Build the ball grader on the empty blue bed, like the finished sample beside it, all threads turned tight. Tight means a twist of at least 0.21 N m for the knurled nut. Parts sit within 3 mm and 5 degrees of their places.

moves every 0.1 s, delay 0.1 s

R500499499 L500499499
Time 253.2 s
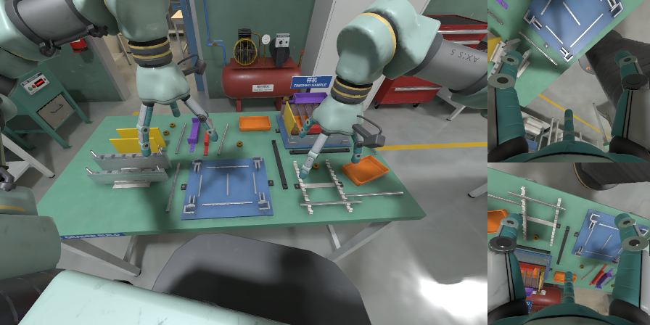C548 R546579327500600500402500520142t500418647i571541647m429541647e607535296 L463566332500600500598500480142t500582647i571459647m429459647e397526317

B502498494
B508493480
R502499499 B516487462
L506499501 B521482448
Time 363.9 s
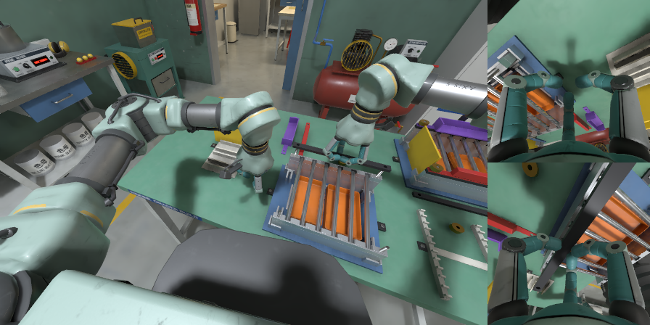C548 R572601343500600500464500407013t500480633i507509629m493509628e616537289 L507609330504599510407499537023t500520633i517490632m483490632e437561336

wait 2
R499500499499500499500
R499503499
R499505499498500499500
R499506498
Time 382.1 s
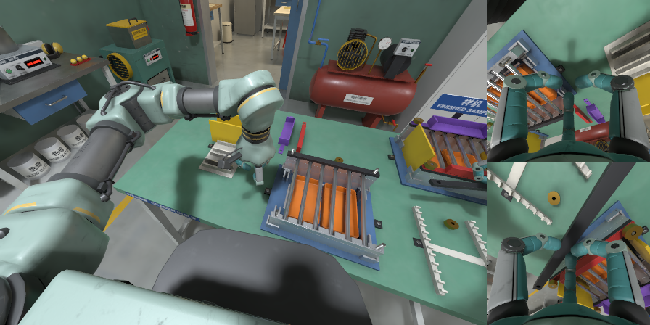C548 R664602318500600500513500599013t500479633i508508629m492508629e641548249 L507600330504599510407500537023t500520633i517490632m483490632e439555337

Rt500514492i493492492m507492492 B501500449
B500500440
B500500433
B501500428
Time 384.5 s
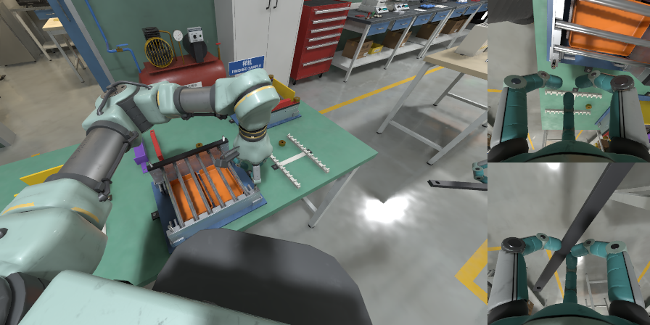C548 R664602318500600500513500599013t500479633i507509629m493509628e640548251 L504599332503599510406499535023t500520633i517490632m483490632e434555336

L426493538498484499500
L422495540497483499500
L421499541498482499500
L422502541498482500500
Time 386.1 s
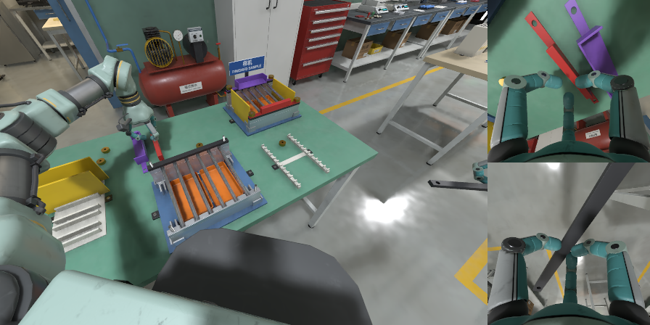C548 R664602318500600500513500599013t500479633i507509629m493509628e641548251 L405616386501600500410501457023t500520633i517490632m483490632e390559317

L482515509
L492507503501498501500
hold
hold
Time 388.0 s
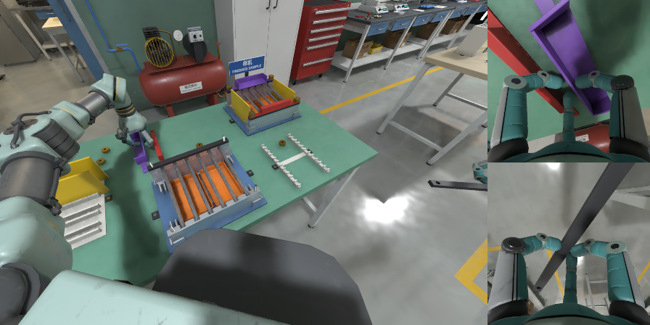C548 R664602318500600500513500599013t500479633i507509629m493509628e641548251 L396629390500600500412500452023t500520633i517490632m483490632e394564319

Lt500495500i497502501m503502501
Li496502501m504502501
Lt500495500i496503500m504502500
Lt500496500i495503500m505503500
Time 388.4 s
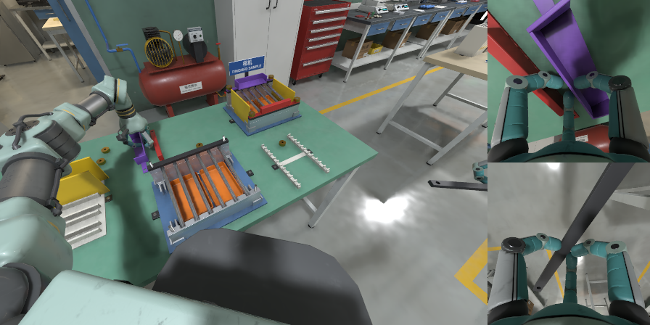C548 R664602318500600500513500599013t500479633i507509629m493509628e641548251 L396629390500600500413500451016t500515633i514492633m486491633e394565319

Lt500501500i495503500m505503500
Li495503500
Li495503500m505503500
Li495503500m505503500
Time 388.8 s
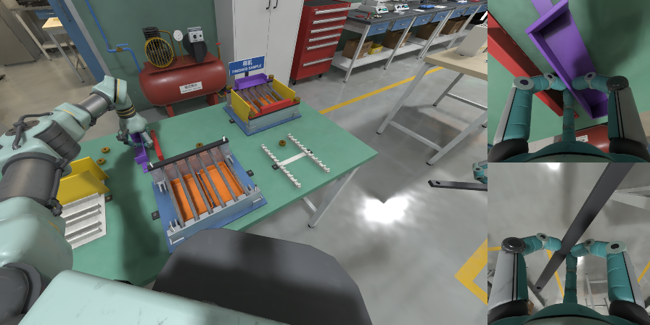C548 R664602318500600500513500599013t500479633i507509629m493509628e641548251 L396629390500600500413500451008t500516633i509495633m491494633e394565319

Li495503499m505503499
Lt500497499i496502497m503502498
Lt500492496i491505492m509505493
Lt500487492i484508485m515508486
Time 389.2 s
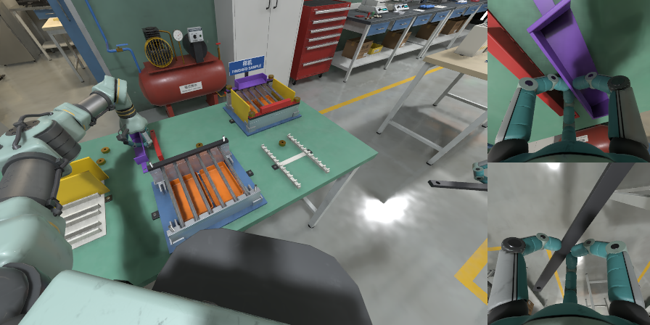C548 R664602318500600500513500599013t500479633i507509629m493509628e640548251 L396629390500600500413500451003t500515633i506497634m493497633e394565319

Lt500485490i481510481m518510482
hold
Li481511482m518510483
hold
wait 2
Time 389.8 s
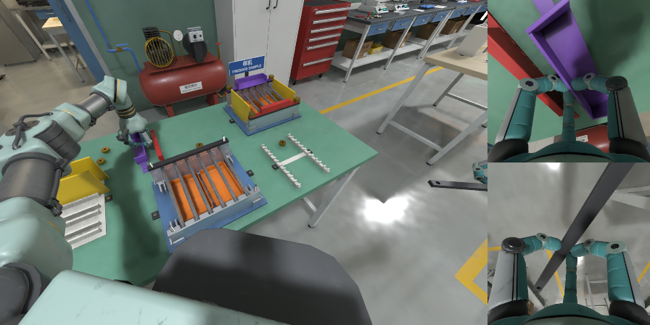C548 R664602318500600500513500599013t500479633i507509629m493509628e641548251 L395630390500600500413500451001t500512632i505497633m495497632e394565319

Lt500486490
L499498498
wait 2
R486495498500492500500 L501484497500504500500
R470492497500483500500 L504471496500510500500
R448488495500470500500 L510460494500525500500
R431486493500460500500 L516459490500539500500
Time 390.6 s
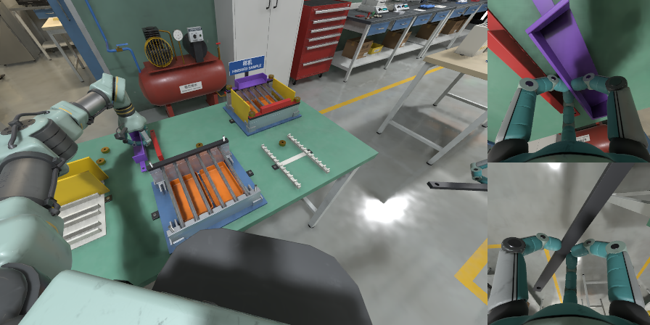C548 R660601317500600500506500600013t500479633i507509629m493509628e641547249 L396626389500600500411500455001t500512632i505497633m495497632e393563318

R420485493500453500500 L521464488500550500500
R415486493500450500500 L523471488500555500500
R413487493500448501500 L524478488500556500500
R412488493500448501500 L524480488500557500500
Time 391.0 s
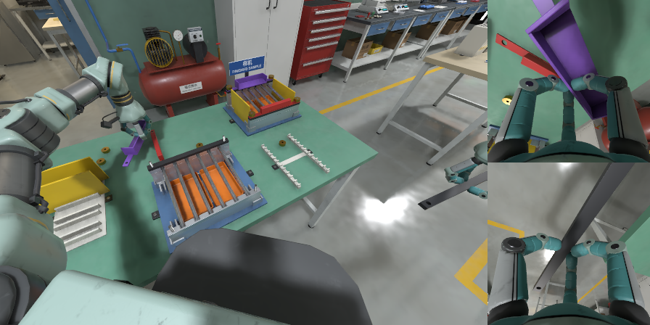C548 R633596316501600500451500587013t500479633i507509629m493509628e642546246 L403614386500600500401500512001t500512632i505497633m495497632e389555317

R412490493500448501500 L524481487500557500500
R411491493500448500500 L524480487500557500500
R412493493499448500500e485488540 L523481487500557500500
R411494493499447500500 L524480487500557500500
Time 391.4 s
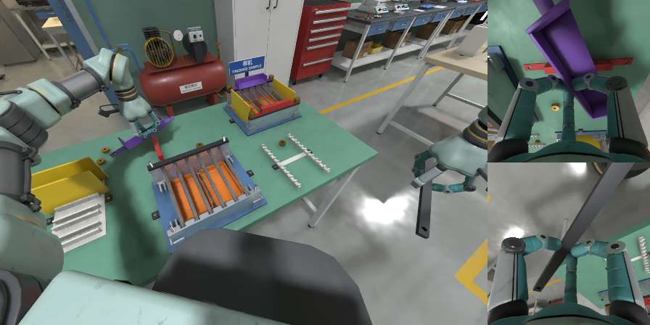C548 R604593314501600501411500545013t500480633i507509629m493509628e639543255 L411608382500600500428500570001t500512632i505497633m495497632e388550315

R412496493499447501500 L523481488500557500500
R412497493500448501500 L524480487500557500500
R412499493500448501500 L524481487500557500500
R412500493500448501500 L524481487500557500500
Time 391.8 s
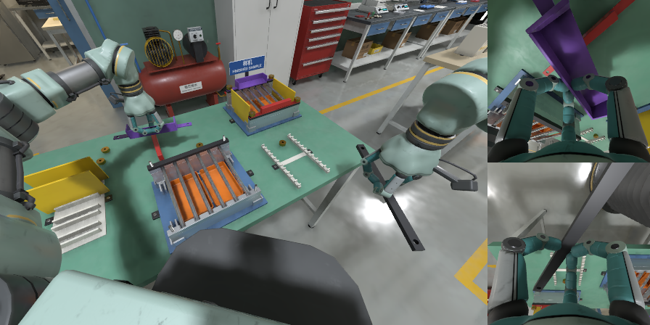C548 R575592312501600500401501486013t500480633i507509629m493509628e629539273 L419602379500600500486500599001t500512632i505497633m495497632e388545315

R412502493500448500500 L524483487500557500500
R412504493500448500500 L524485488500557500500
R412506492500448501500 L524488487500557499500
R413507492499448501500 L524490488500557499500
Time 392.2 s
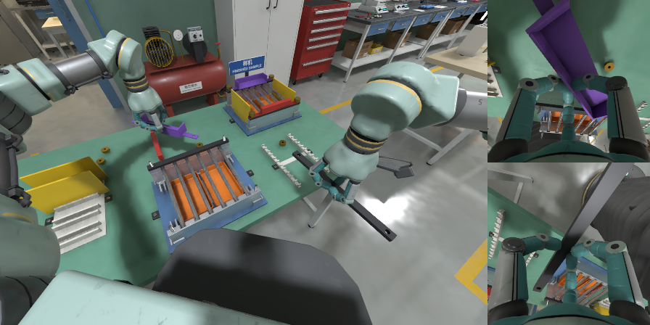C548 R545593311501600501427501432013t500480633i507509629m493509628e609537295 L427597375500600500549500587001t500512632i505497633m495497632e389541315

R414508492499449501500 L524491487500557499500
R414509493500449501500 L525491487500557500500
R414511493500449501500 L525492487501557500500
R415512493501449501500 L525492487501557500500
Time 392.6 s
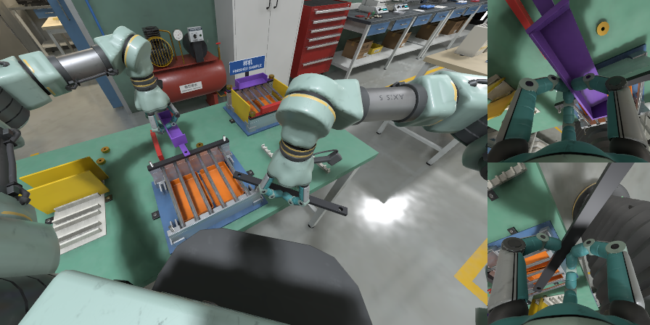C548 R520596309500600500471500404013t500480633i507509629m493509628e590536307 L434596371500600499589500546001t500512632i505497633m495497632e390539316

R417514493501450500500 L525493487500557499500
R423514493501453501500 L525492487500557499500
R441517495500464500500 L525492487500557499500
R462518496500477501500 L525493487500557500500
